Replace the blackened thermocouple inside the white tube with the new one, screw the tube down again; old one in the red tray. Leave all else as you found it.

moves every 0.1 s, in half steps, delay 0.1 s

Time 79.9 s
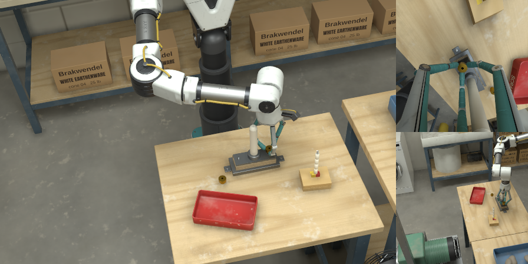C547 R524867561500600500424500435021t500484699i515511699m486509699e436785568

R502500501500578500500t500498499i501500499m499500499
R502500501500602500500t500497499i501501499m498501499
R500500503499614502500t500498500
R500500503500618500500
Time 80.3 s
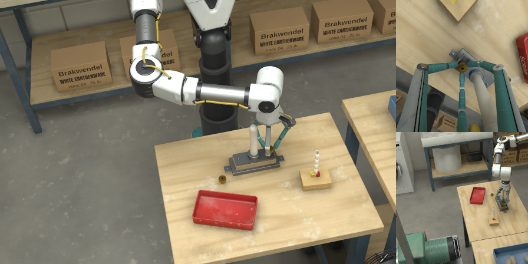C547 R524867561501600500403501475027t500481698i517511699m484510699e436787568

R500498503500614500500t500499501i501500501m498501501
R502498501500582500500t500498501
R500498503i501499501m498501501
hold
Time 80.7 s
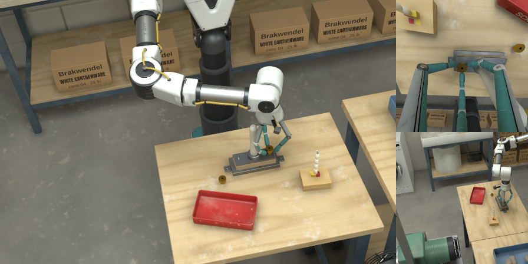C547 R524867561500600500406500534030t500479699i518512699m482511699e436789569

Rt500499500
Ri501500500
hold
R500498503500498500500t500505500i495497500m504497500
R502498501500494500500i495497500
R502498501500492500500i495497500m504497500
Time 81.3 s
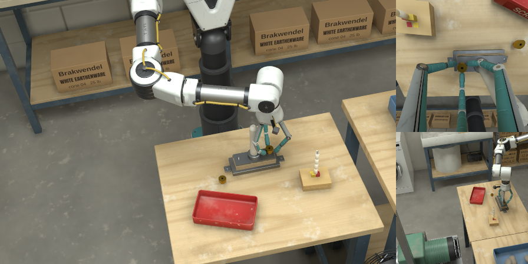C547 R524867561500600500407500536026t500481699i517510700m483510700e436789569

R502498501500490500500t500501500i498499499m501500500
R502498504500472500500t500505498i493495497m506497497
R502498504500442500500t500510497i487492495m512493496
R502498504499412502500t500512496i485490494m514492495
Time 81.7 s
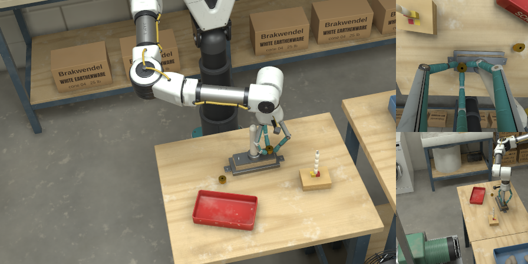C547 R524867561500600500404500529022t500482699i515510700m485508699e436789569

R502498504499392502500
R502498504500384500500t500510497
R502498504500382500500i486489495m513494496
R500496503500402500500m513493495
